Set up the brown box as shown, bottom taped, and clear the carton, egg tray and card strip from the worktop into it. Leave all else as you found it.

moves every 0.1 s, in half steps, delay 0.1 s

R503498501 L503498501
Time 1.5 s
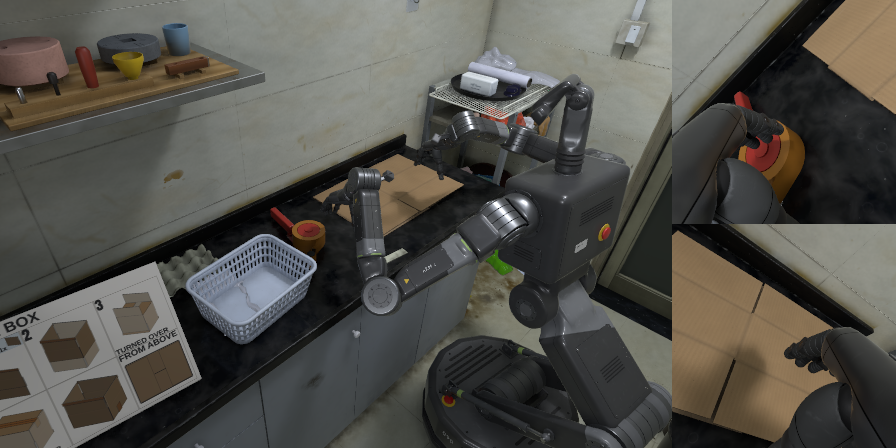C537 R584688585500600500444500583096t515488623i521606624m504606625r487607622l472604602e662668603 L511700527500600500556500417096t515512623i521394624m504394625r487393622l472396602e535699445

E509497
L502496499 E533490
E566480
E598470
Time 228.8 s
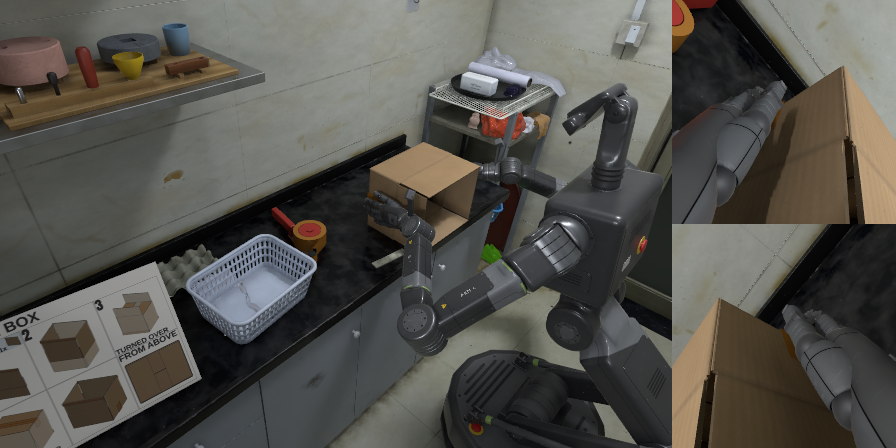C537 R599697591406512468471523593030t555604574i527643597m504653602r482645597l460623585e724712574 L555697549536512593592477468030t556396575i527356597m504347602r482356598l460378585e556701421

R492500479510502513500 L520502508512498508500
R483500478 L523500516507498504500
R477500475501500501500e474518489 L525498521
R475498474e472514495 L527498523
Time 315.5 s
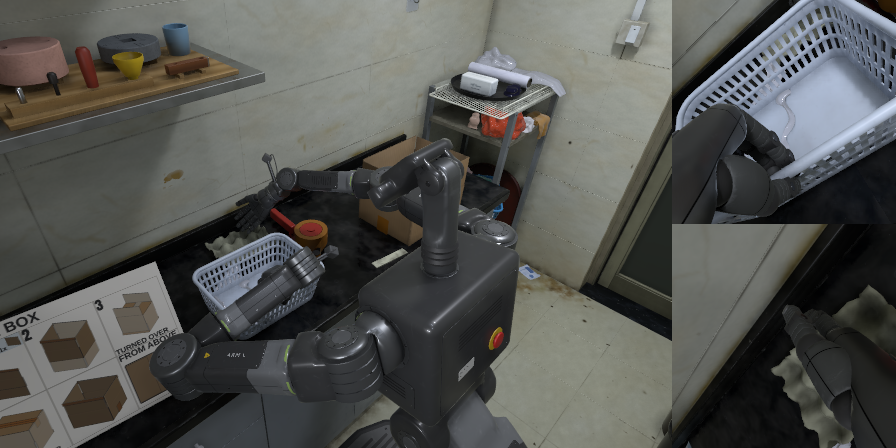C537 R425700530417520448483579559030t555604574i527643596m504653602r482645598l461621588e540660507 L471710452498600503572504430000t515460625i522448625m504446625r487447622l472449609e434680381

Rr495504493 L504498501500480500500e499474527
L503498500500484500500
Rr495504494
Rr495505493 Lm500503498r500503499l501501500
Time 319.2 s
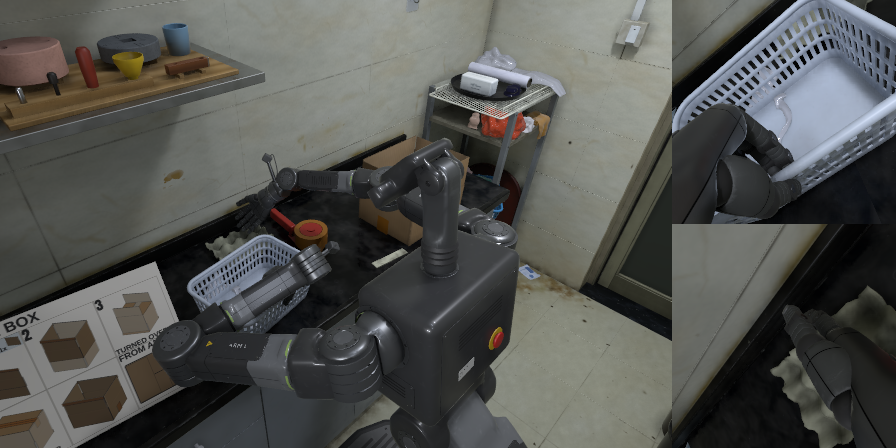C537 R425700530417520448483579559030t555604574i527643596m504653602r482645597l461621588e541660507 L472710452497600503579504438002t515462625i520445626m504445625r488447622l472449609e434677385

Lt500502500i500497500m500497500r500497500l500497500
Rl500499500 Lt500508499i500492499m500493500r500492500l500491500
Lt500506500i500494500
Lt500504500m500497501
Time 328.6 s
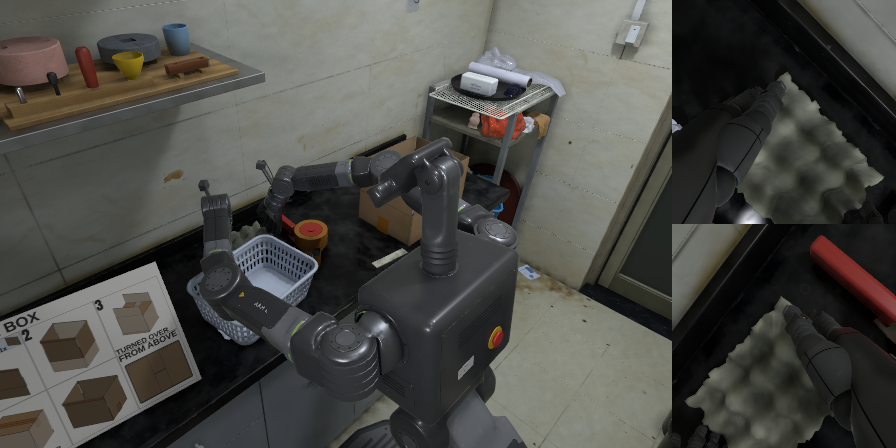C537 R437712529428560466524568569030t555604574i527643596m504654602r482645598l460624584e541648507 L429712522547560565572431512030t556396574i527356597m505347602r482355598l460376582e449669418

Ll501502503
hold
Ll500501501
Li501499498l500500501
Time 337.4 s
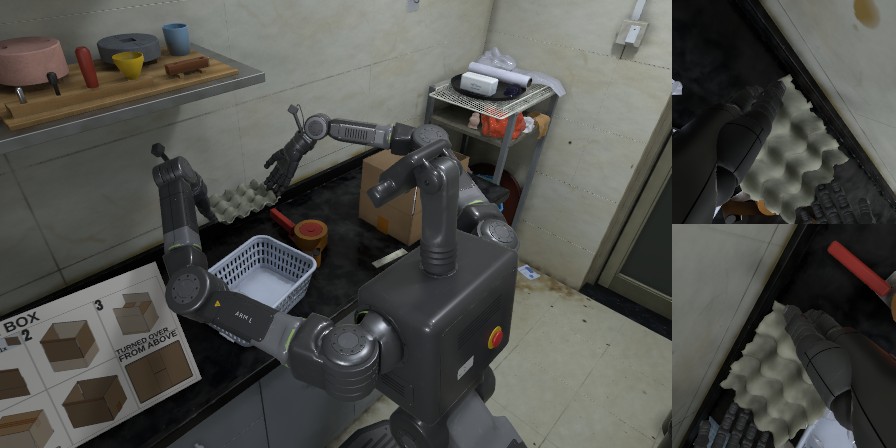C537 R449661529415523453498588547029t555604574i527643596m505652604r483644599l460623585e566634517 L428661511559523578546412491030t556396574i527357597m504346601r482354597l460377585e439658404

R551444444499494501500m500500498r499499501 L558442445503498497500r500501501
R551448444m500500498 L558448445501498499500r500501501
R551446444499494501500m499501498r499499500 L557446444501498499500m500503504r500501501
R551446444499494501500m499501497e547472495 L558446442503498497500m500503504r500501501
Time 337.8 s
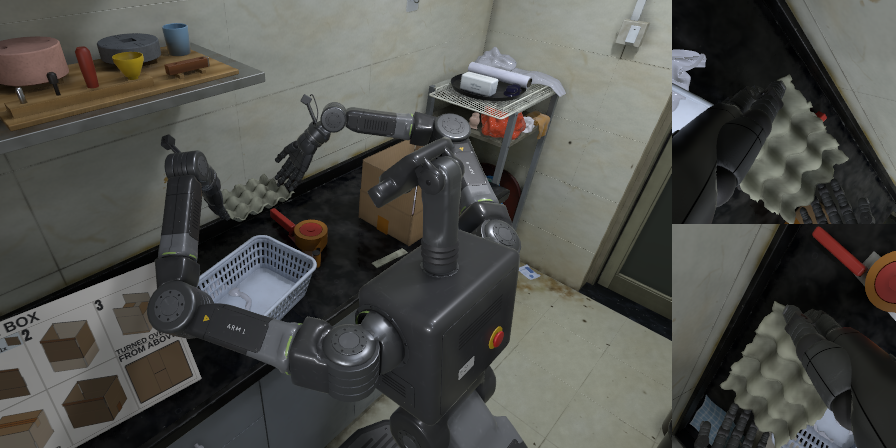C537 R461648517416523451496588547029t555604574i527643596m505652604r482644599l460623585e580626518 L441648498556523580546412493030t556396574i527357597m504346601r482354596l460377585e433657391

R551446444499494501500m499502496r499500500e547472492 L558444442503498497500r500502502
R539460457m500502495r500499502 L544458457501498499500m500504505
R518482478m500503494 L522480480r501503503
R503496494m500503494r501499501
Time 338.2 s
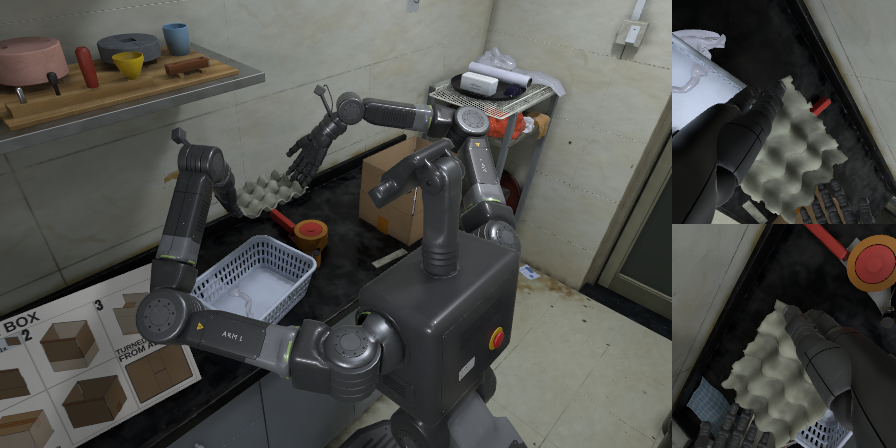C537 R469640508417523449495588547030t555604574i527643596m504654600r482645597l460623585e588621517 L450640489554523581546412494029t556396574i527357597m504347603r482356598l460377585e432654386

Rm500501499 Lm500503503
Rm500499502r501498502 Lm500503503r500501501
Rm500498504
Rm500498503r500497504 Lm500502501
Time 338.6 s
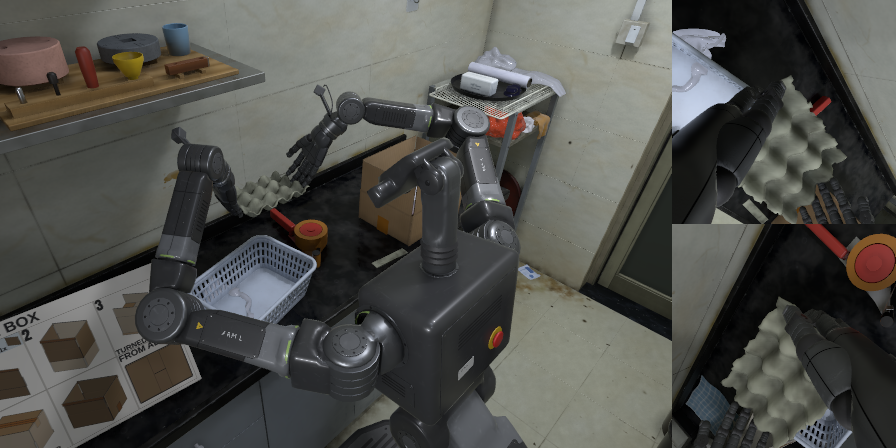C537 R469641508417523448495588547031t555604574i527643596m504655599r482646596l460623585e588621517 L449641489555523581546411494029t556396574i527357597m505348603r483356599l460377585e432654386

Rm500499502
Rm501498503 Lm500501501
Rr500496504
Lm499501502r499500501
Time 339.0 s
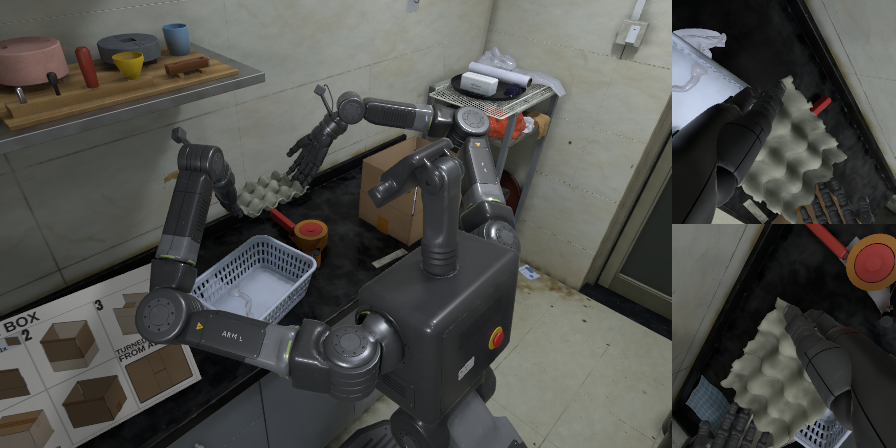C537 R469640508417523448495588547030t555604574i527643596m504654601r482646597l460623585e588621517 L449641489555523581546411494029t556396574i527357597m505347602r483356598l460377585e432654386

Rm500498502 L503498500
Lr499501501
Rm500499501 Lr500501501
hold
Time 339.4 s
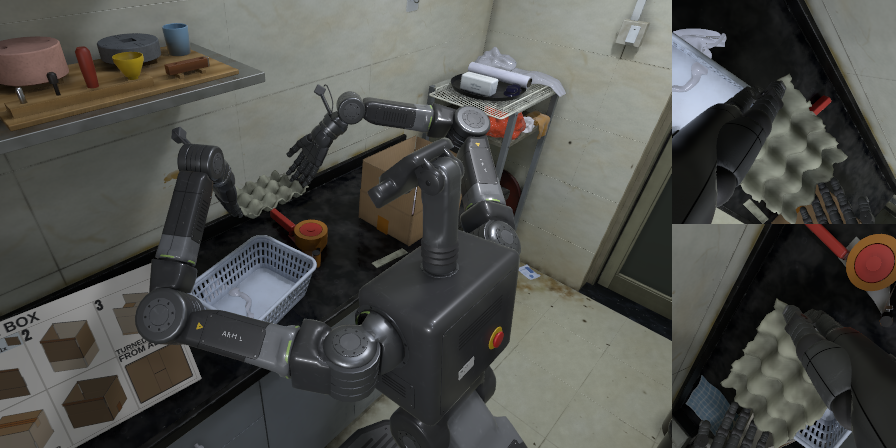C537 R469641508417523448495588547030t555604574i527643596m505653602r483644598l460623585e588621517 L449641489555523580546411494030t556396574i527357597m504346601r482354597l460377585e432654386

Rr500497503 Lm500503503
Lr500501501 B500498500
Lr500501500 B499496500
Rr500497504 B499494500
Lr500501501 B499493500
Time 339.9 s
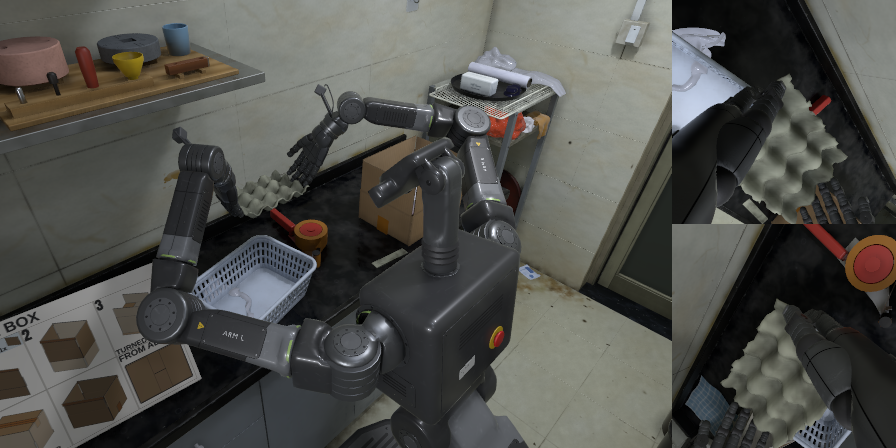C537 R470641509417523448495588547030t555604574i527643596m505653602r483644598l460623585e589621517 L450641490555523580546411494030t556396574i527357597m504346601r482355597l460377585e433654387

Rr500498503 Lr500502502 B499492500
B499491500
Rr500498502 Lr500502503 B499490500
Rr499499501 Lr500502503 B499490500
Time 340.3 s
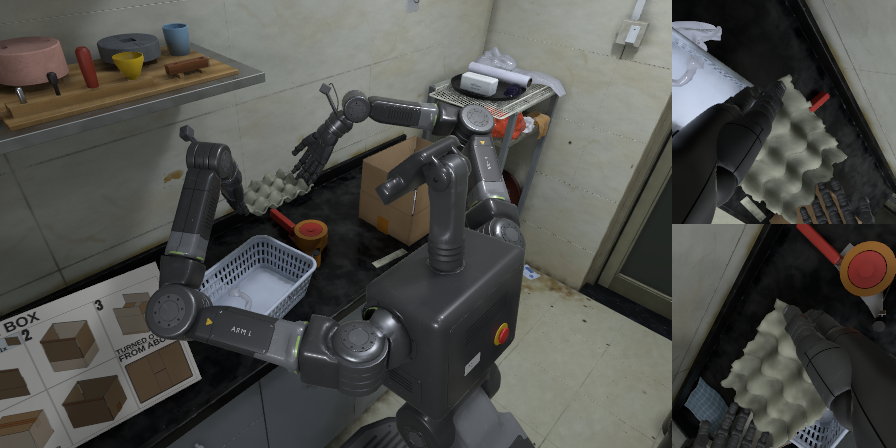C537 R473640512417523448495588547030t555604574i527643596m505653602r483645598l460623585e592621520 L454641493555523581546411494030t556396574i527357597m504346602r482355597l460377585e436654389

B499490500
Rm499499501r500498502 Lm500503503r500502502 B499490500
Lm500503503 B499491500
Lr500501501 B499492500
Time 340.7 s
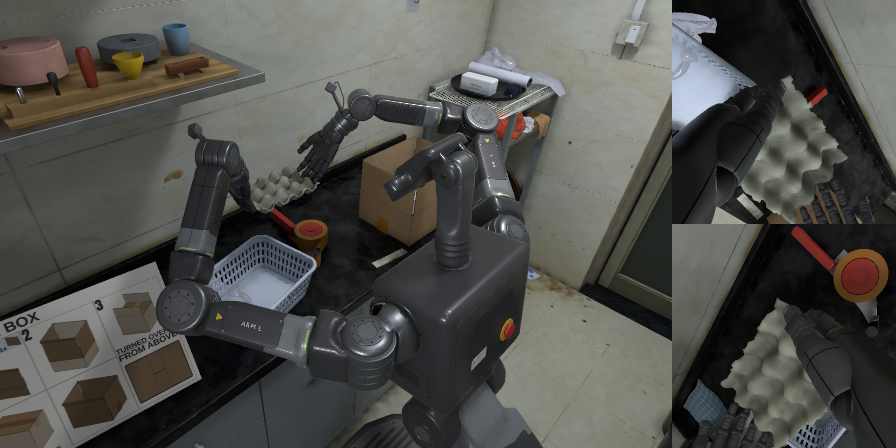C537 R477641514417523448495588547030t555604574i527643596m504654601r482645597l460623585e596621523 L457641495555523580546411494029t556396574i527357597m504347602r482356598l460377585e439654392

Rm500498501 Lm500503503 B499492500
B499493500
Lm500503504 B499495500
Rm500499501 B499496500
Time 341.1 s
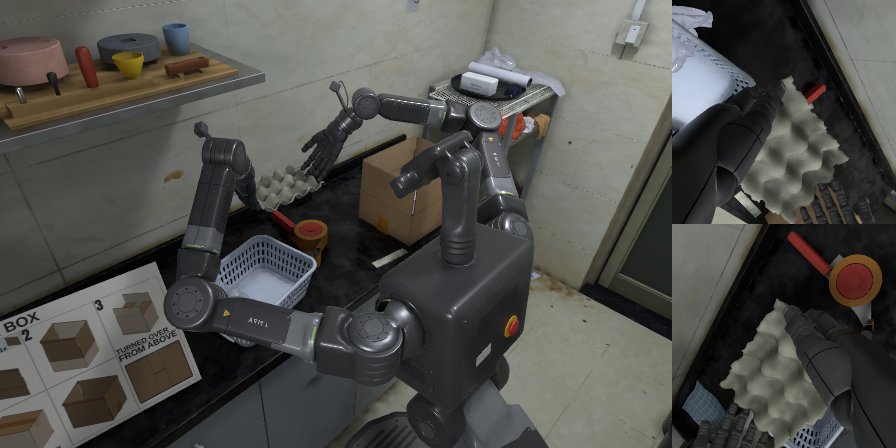C537 R480641516417523448495588547030t555604574i527643596m504653601r482645597l460623585e598621524 L460641497555523580546412494029t556396574i527357597m505347602r482356598l460377585e442654394

Rm500500501r500497503 Lm500502503
Rm500500501 Lr500500501
B500499500
Rm500498502 Lm499501502 B500497500
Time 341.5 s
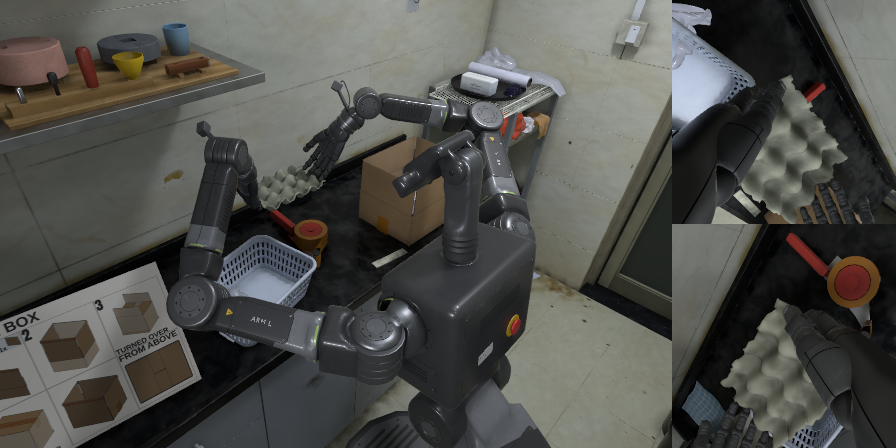C537 R480640516417523448495588547030t555604574i527643596m504654601r482645597l460623585e598621525 L460641497555523581546412494030t556396574i527357597m505347602r483355597l460377585e442654394

Rm500498502 Lm499501501r499500500 B500496500
Rm500498502 Lm499503503r499501501 B499495500
Rm500498503r500498503 B499493500
Lm500502502r500501500 B499492500
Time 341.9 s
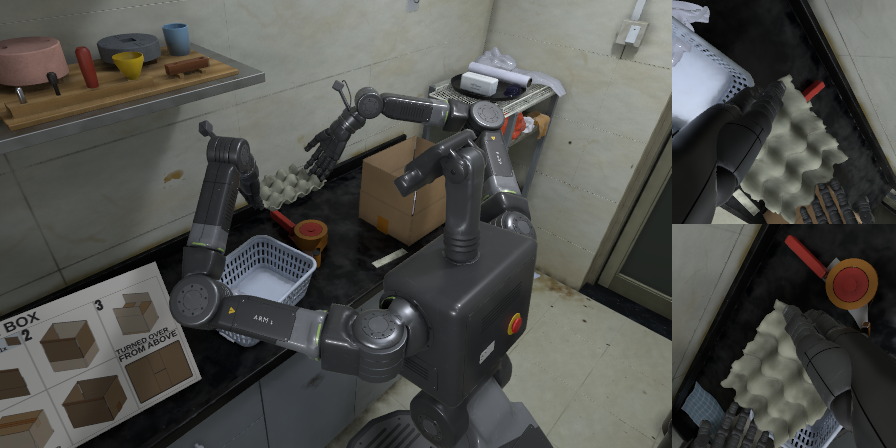C537 R482641518417523448495588547030t555604574i527643596m504653602r482645597l460623585e600621526 L462641499555523581546411494030t556396574i527357597m504346602r482355597l460377585e444654396

Rm500498502 Lm500502502 B499491500
B499491500
R500498497r500499502 Lm500503503r500502502 B499490500
B499490500
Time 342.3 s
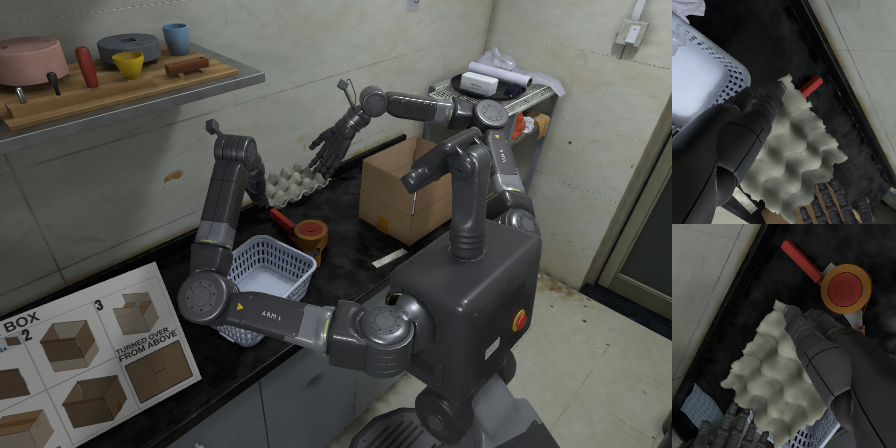C537 R485640520417523448495588547030t555604574i527643596m504653602r482644598l460623585e603621528 L465641501555523581546411494030t556396574i527357597m504346601r482354596l460377585e447654397

Rm500498502r500498502 B499490500
Rr500496504 Lm500503503 B499490500
B499491500
Rm500499502r500499501 Lm500503504 B499492500
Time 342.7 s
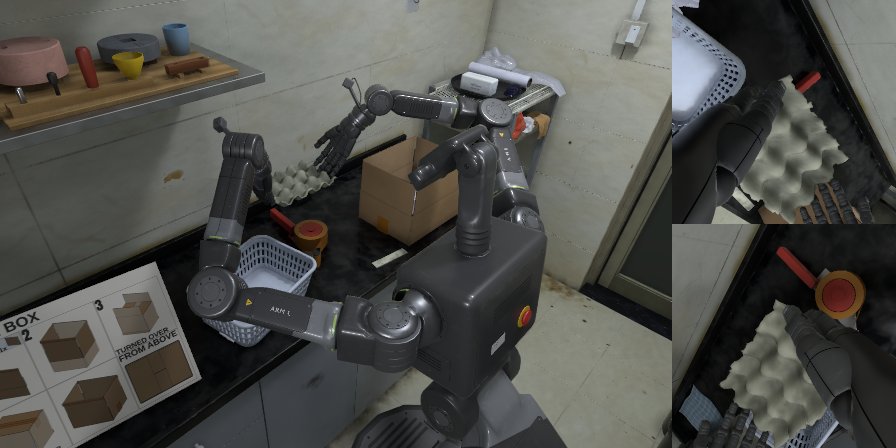C537 R488641523417523448495588547029t555604574i527643596m504652602r482644599l460623585e606621531 L468641504555523581546411494030t556396574i527357597m505347601r482355597l460377585e450654400

Lm499504505 B499493500
Lm499503504r500501502 B499494500
Lr501501502 B499495500
Rm500499501 Lm500503503r501502503
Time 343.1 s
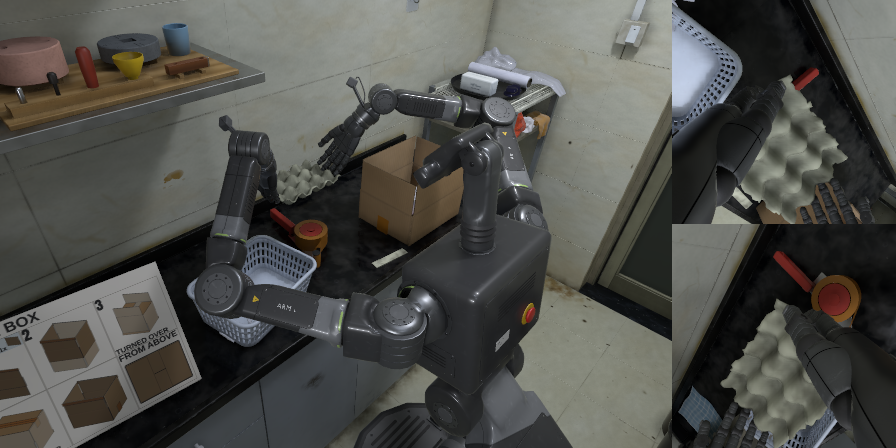C537 R491640525417523448495588547030t555604574i527643596m504653602r482645597l460623585e609621533 L471641506555523581546411494030t556396574i527357597m504347602r482355597l460377585e453654402

B500499500
Lr500502502
Rm500498502 Lr500501501 B500498500
B499496500
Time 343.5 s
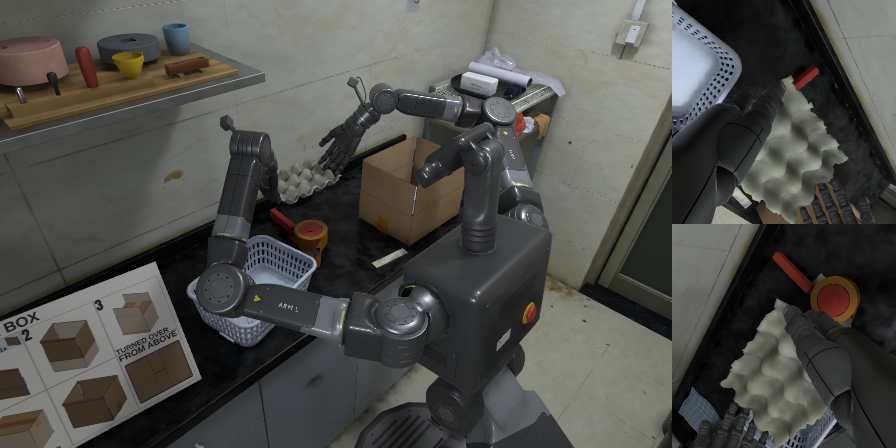C537 R491641525417523449495588547030t555604574i527643596m504654602r482645597l460623585e610621533 L471641506555523581546411494029t556396574i527357597m505347603r483356598l460377585e454654403

Lm499502502 B499495500
B499494500
B499493500
Rr501497502 Lr500501501 B499492500
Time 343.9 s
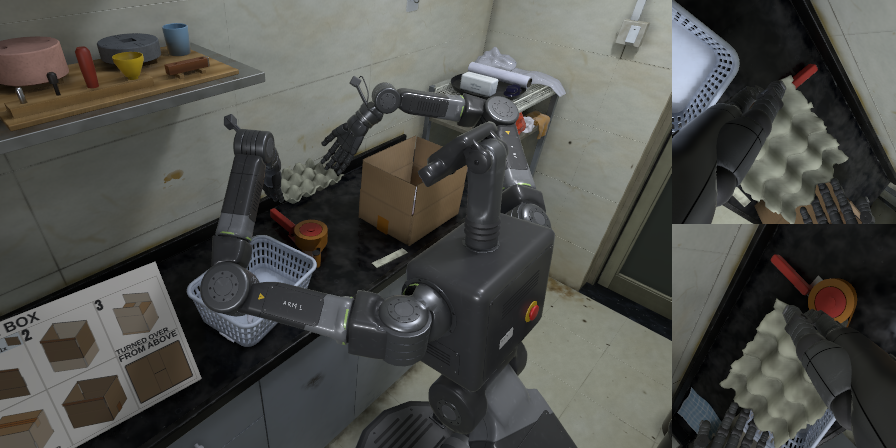C537 R493640526417523449495588547030t555604574i527643596m504654602r482645597l460623585e612621535 L474641507555523581546411494029t556396574i527357597m504347602r483355598l460377585e456654404

B499491500
B499490500
Rr500499501 B499490500
B499490500
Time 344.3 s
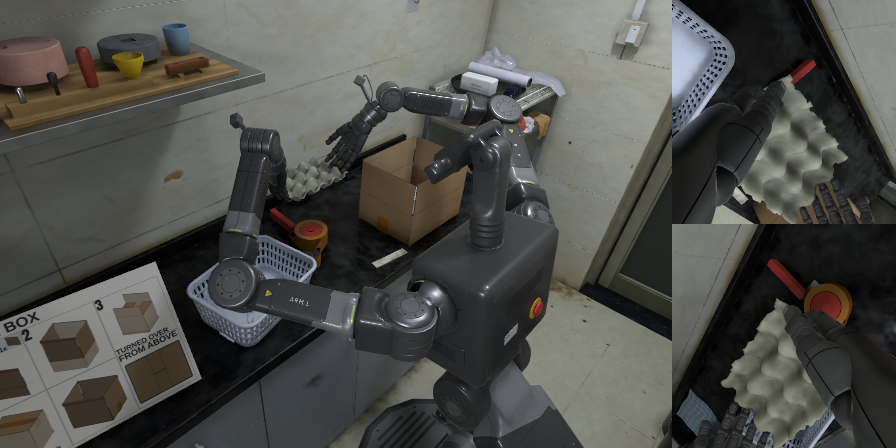C537 R496640529417523449495588547030t555604574i527643596m505653602r483644597l460623585e614621537 L476641510555523580546411494029t556396574i527357597m504347602r483355598l460377585e458654406

Rm499498502r499500501 Lm500502503 B499490500
B499491500
Rr499498502 Lr500501501 B499492500
Rm500498503r500497503 Lm500502502 B499493500
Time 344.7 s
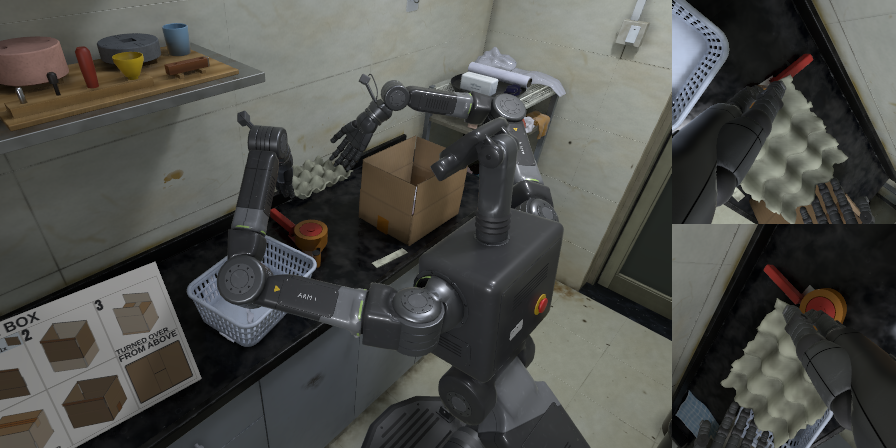C537 R500640531417523448495588547030t555604574i527643596m504654601r482646596l460623585e618621539 L480641512555523580546411494030t556396574i527357597m504347602r482355598l460377585e462654409

Rr500497503 Lm500501501 B499494500
Rr500497504 B499495500
Rr500497504 Lm500502502 B500497500
Rm500499501
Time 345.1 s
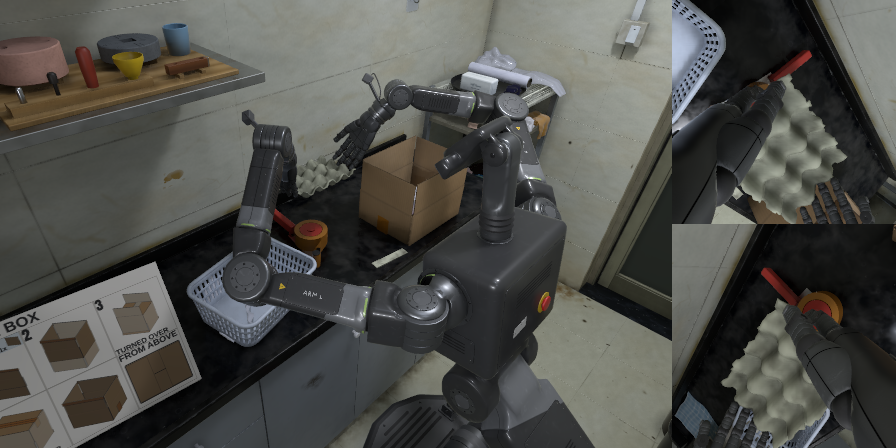C537 R502640533417523448495588547030t555604574i527643596m504653602r482644598l460623585e620621541 L482641514555523580546411494030t556396574i527357597m504346601r482355597l460377585e464654410

Rr500498503 B500499500
Rr500498502 Lm499503503 B499498500
B499496500
B500495500
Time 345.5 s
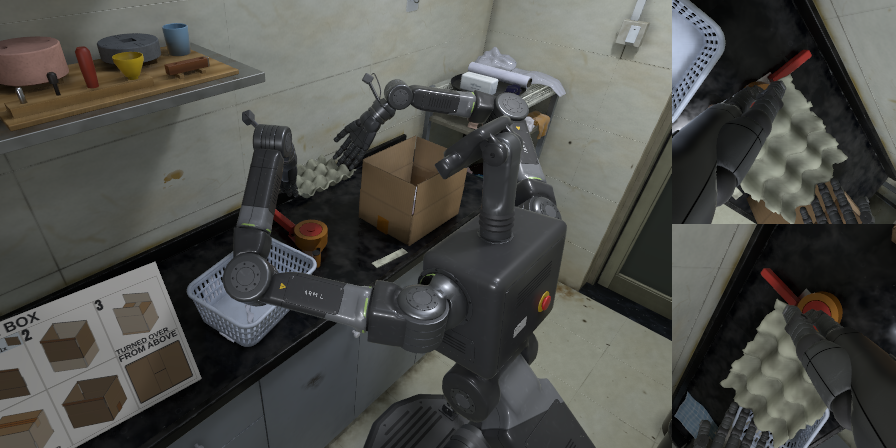C537 R502641533417523448495588547030t555604574i527643596m504654602r482645598l460623585e621621541 L482641514555523580546411494030t556396574i527357597m504346601r482355597l460377585e465654411

Rm500498502 B500494500
B499492500
Lm500502503 B498491500
B499491500
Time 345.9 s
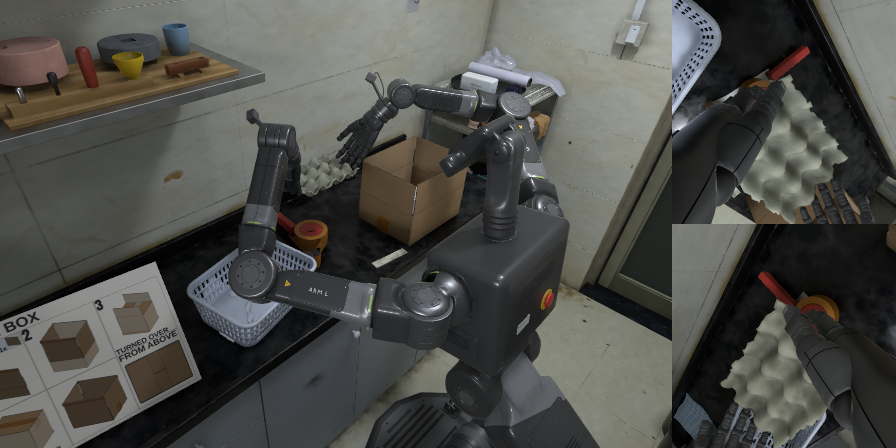C537 R505641535417523448495588547030t555604574i527643596m504653602r482644598l460623585e624621544 L485641516555523580546411494030t556396574i527357597m504346601r482355597l460377585e468654413

Rr501499502 B499490500
B499490501
Rm500499501 B499490500
Rm500499501r500499501 Lm500502502 B499491500
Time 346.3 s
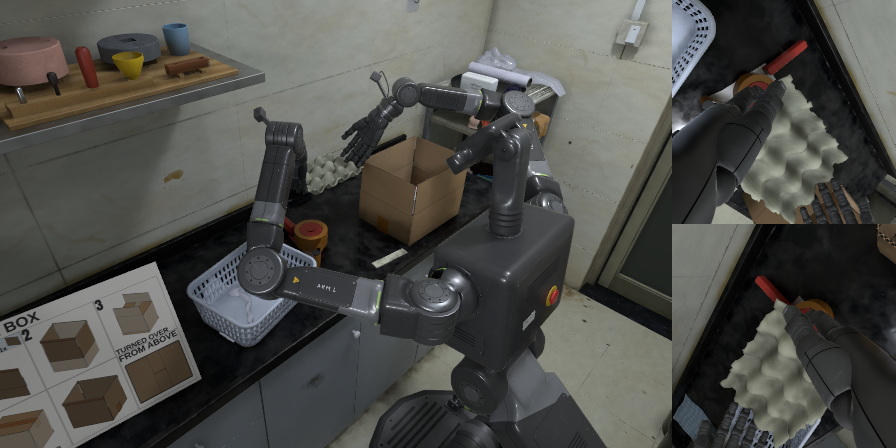C537 R508641538417523448495588547030t555604574i527643596m504653602r483645598l460623585e626621546 L488641519555523581546411494030t556396574i527357597m504346602r482355597l460377585e470654415

Lr499502502 B499491500
B499492500
Rm500498502r500499501 Lm500502503 B499493500
B499494500
